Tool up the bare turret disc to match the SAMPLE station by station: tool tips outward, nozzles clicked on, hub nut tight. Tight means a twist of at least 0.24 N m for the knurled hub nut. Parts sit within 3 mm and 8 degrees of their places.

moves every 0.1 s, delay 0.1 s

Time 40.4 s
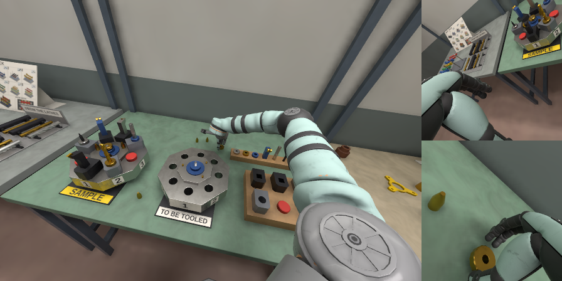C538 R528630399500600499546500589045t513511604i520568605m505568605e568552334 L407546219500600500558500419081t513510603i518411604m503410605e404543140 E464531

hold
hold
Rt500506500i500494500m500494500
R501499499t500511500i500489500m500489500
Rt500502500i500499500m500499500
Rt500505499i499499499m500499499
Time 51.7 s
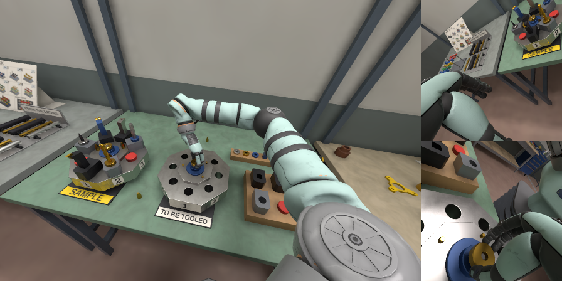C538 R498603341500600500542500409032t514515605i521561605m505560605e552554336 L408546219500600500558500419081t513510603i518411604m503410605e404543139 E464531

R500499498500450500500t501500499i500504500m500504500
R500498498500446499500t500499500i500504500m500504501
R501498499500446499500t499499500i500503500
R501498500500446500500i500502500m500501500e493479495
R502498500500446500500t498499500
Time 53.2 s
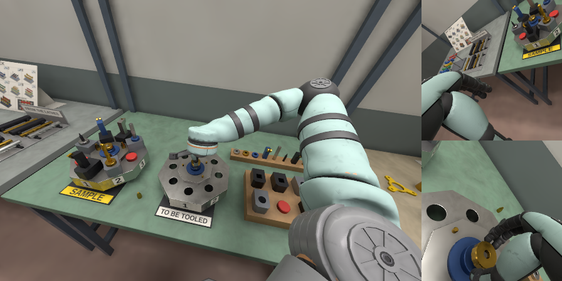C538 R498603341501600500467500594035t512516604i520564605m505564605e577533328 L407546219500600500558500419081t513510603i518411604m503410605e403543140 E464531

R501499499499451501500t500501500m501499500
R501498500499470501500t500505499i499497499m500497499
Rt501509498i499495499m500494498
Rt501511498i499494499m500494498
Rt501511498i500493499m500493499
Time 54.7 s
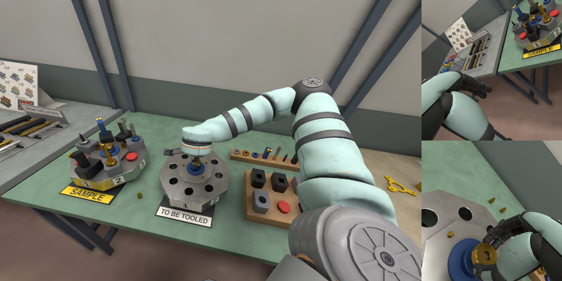C538 R498603341499600499526501597029t513520604i521561605m506563605e558531332 L408546219500600500558500419081t513510603i518411604m503410605e404543140 E464531

R503498498500555499500
R503499498500554499500
R503499497500554499500
R503498497500554500500
R502499497500554500500
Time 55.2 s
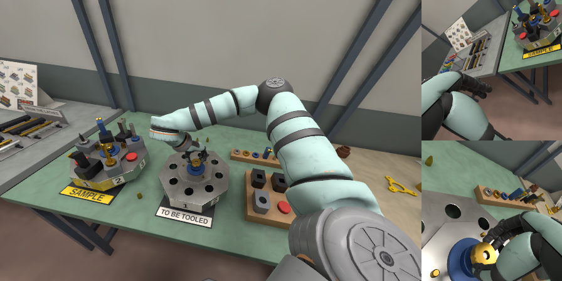C538 R498603341500600500597500526029t515520604i521561605m506562605e544536333 L408546219500600500558500419081t513510603i518411604m503410605e404543139 E464531

R502499497499554500500
R502499497499554500500e507528506
R502499497500554500500
R501499497500554500500t498507499i499497500m500498499
R501499497499554501500t500501500i500501500m500501500
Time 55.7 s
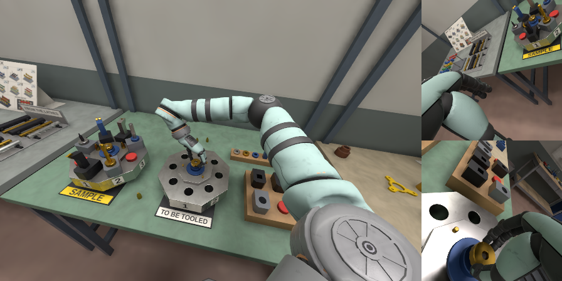C538 R498603341500600501571500430029t515518604i521560605m506560605e549550336 L408546218500600500558500419081t513510603i518411604m503410605e404543139 E464531

R502498497499529501500t501500500i500502500m500502500
R501499498500485500500t501500500i500503500m500503501
R500499498500456500500t502501499i500503500m500504500
R500499499500447500500t501500499i500503500m500504500
R501498499500445500500t499499500i500503500
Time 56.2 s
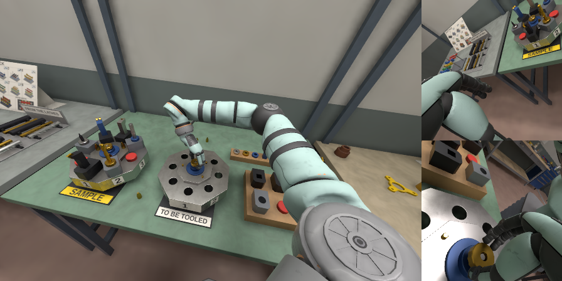C538 R498603341500600500576500434036t516515604i521563605m506564605e545546335 L408546219500600500558500419081t513510603i518411604m503410605e404543140 E464531

R501498499500445500500t499499500m500502500e489477495
R502498500499445500500
R502499501500445500500t499499500i500501500
R501498500500447500500t498499500
R501498499500447500500i499501500
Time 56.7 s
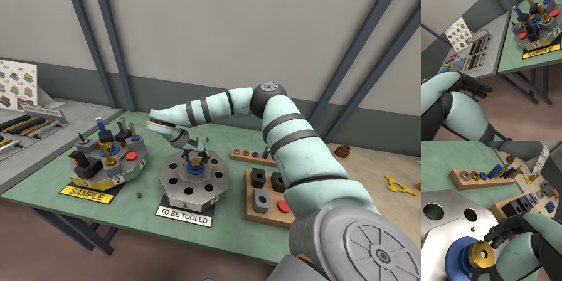C538 R498603341500600500594500534040t515514604i521565605m506566605e545533333 L408546219500600500558500419081t513510603i518411604m503410605e404543140 E464531

R501498499500447500500
R501498500500447500500e532497499
R502499500500447501500
R502499500499447501500
R502499500499447501500t499505500i500495500m499495500
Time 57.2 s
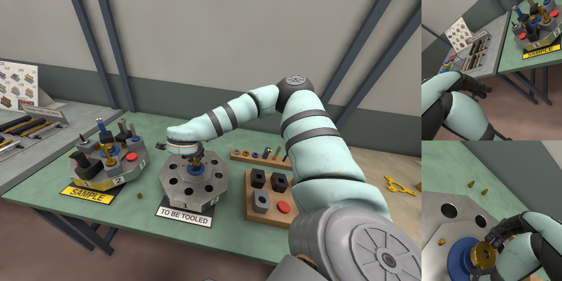C538 R498603341501600500518500598041t513513604i520566605m506566605e564532331 L407547219500600500558500419081t513510603i518411604m503410605e404543140 E464531

R501499500500447501500
R501499500500447501500i500495500m500495500
R502499499499447501500t501500500i500499500m500499500
R502498499499472501500t501503500i500499500m500498499
R501498500499516501500t501508498i500496499m500495498e491498504
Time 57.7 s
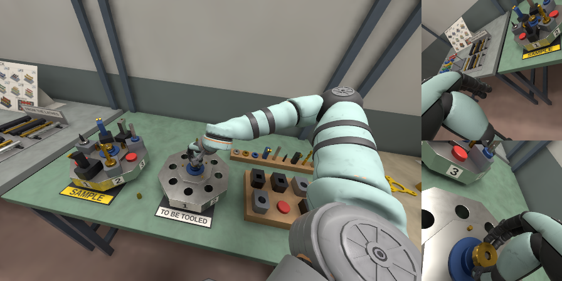C538 R498603341501600501428500570034t513517604i520563605m505564606e585534324 L407546219500600500558500419081t513510603i518411604m503410605e403543140 E464531

R500499500499545501500t501512498i499494499m500493498
R500499500500554501500
R501498500501556500500t500510498i499493499m500492498e448492514
R501498500501556500500m500491498
R502498499500556500500
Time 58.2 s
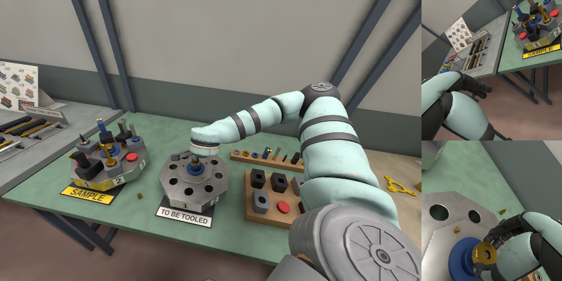C538 R498603341500600500504500600029t514521604i520562605m505563605e563532331 L407547219500600500558500419081t513510603i518411604m503410605e404543140 E464531

R502498499500556499500
R502499499500555499500m499492498
R503498498500555500500
R503498497500556499500
R502499497500556499500
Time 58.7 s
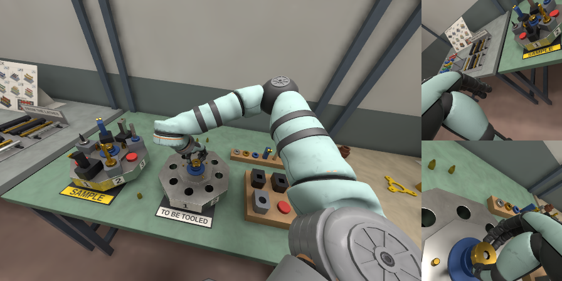C538 R498603341499600500588501547029t515520604i521561605m505562605e545534333 L408547219500600500558500419081t513510603i518411604m503410605e404543139 E464531

R502498497500555500500
R502498497500555500500e498526506
R502499497500555499500t498512497m500495498
R502499497500555500500e511524505
R501499496500555500500t499507499i499498500m500498500
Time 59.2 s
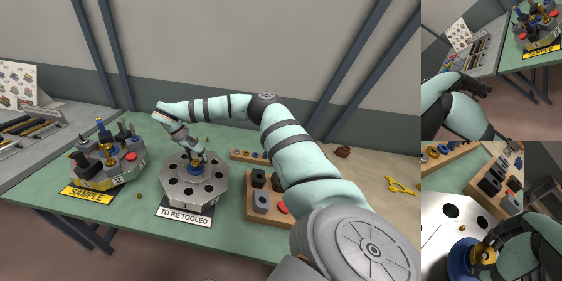C538 R498603341500600501585501447029t515519604i520560605m505561605e546546335 L408546218500600500558500419081t513510603i518411604m503410605e404543139 E464531

R501498496499555500500t500501500i500501500m500500501
Rt501500500i500502500m500501500
R501499498499487500500t501500500i500502500m500503500
R501499498499457500500t502500500i500503500m500504500
R500498498500448499500t501499500i500503500m500504500
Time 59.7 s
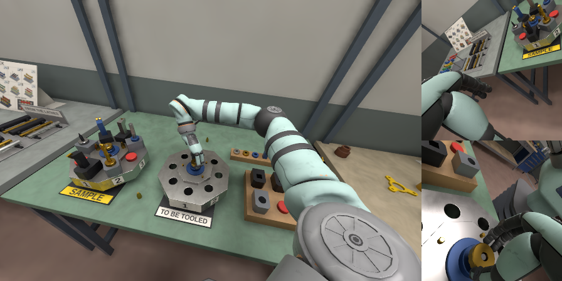C538 R498603341499600500562501421034t515515605i520562605m505562605e548548336 L408546219500600500558500419081t513510603i518411604m503410605e403543139 E464531

R500498498500446499500t499499499i500503500m500503500
R501498499500446500500
R502498500500446500500t498498500m500501500
R502498500500447500500i500501500e502483496
R501498500500447500500
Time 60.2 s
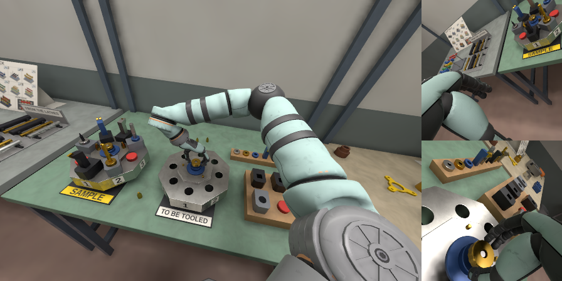C538 R498603341500600500599500514040t514513604i520565605m505566605e544534333 L408546219500600500558500419081t513510603i518411604m503410605e404543140 E464531

R501499500500447500500t499500500
R501499499500447500500t499500500
R501498499500447500500
R502498500500447501500
R502499500500447501500
